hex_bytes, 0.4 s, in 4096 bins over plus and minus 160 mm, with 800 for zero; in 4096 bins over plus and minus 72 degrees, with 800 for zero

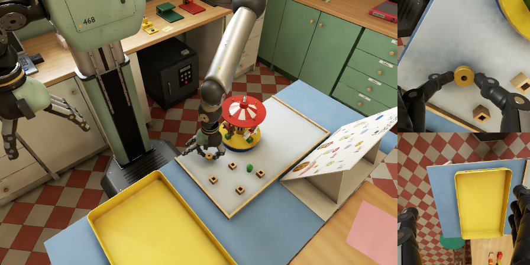R -338 415 354, 0 100 0, 78 0 62, 126, tips 0 -75 145, 23 74 147, 0 74 147, -23 74 147. L 27 776 558, 0 100 0, 96 0 -29, 25, tips 0 23 145, 23 -95 135, 0 -20 146, -23 -94 136. Base. Camera 811, -1 76 65, 100 2 0

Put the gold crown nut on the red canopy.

8008008008008008000008008008008008008008008008008008008007F87F6703800800800EB680080080080086683F80080080080080D809800800800
